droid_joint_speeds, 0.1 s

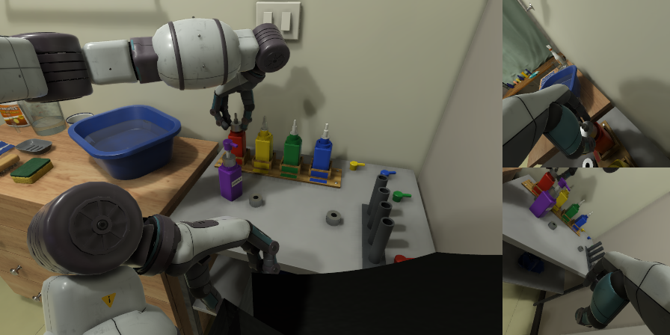R joints 16 -5 -52 138 -67 -115 19, 378 -19 911, 0 -39 -92, 95 -29 12, 50, tips 22 23 154, 30 93 155, 6 93 154. L joints 97 30 -78 77 48 -115 130, 831 243 940, 1 -1 -100, 1 -100 1, 34, tips 21 -31 153, 30 -84 155, 6 -85 155. Torso joints 479. Base. Camera 163 -145 1306, 74 37 -57, 44 -90 -2

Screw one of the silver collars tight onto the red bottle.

[-0.02, 0.01, 0.01, -0.01, 0.02, 0.01, 0.02, 0.58, 0.000, 0.000, 0.000, 0.000, 0.000, 0.000, 0.000, 0.000, 0.000, 0.06, 0.00, -0.15, -0.04, 0.11, 0.09, 0.04, 0.79, 0.000, 0.000, 0.000, 0.000, 0.000, 0.000, 0.000, 0.000, 0.000, 0.007, 0.000, 0.000, 0.00]
